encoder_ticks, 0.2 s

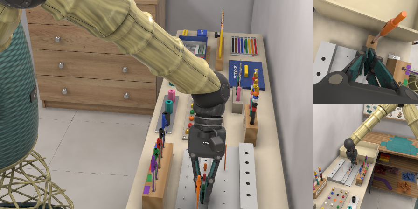R joints 144 27 18 112 -67 -66 144, 679 -350 67, -5 -42 -91, -99 12 0, 5. Torso joints 463. Camera 598 -1084 744, -3 85 -52, 100 3 0
3683,2353,2255,3321,1287,1301,3689,5,463

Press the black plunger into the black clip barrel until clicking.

3725,2360,2268,3313,1317,1257,3656,0,463
